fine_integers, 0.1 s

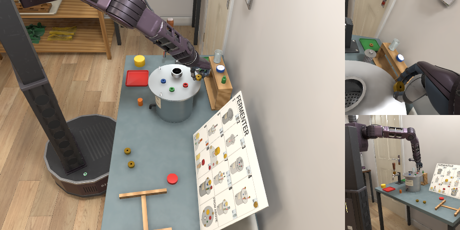R 475 -442 945, 0 0 -100, 100 -3 0, 22, tips 12 20 105, 20 55 106, 5 55 106, -9 34 55, -18 33 50. Base. Camera -65 -1129 1722, 34 55 -76, 86 -51 1
47515,-44168,94492,-22532,-21870,37,2224,1238,1992,10475,1992,5456,10592,523,5496,10582,-857,3367,5542,-1810,3260,4983,0,0,0

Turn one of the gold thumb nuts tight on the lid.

47490,-44132,94428,-22993,-21365,33,504,1438,3692,9975,1892,4656,10292,523,4896,10282,-857,3367,5242,-1710,3260,4783,0,-3,-1
